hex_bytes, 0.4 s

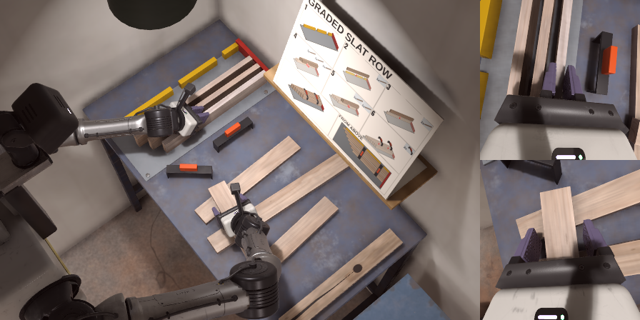R -80 1759 675, -36 65 67, 88 0 48, 72. L -166 1731 956, 60 64 48, 62 0 -78, 16. Camera 1800, -3 91 42, 100 3 0

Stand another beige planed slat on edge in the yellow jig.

8008008008008008008C47F68007E0800800800AB5
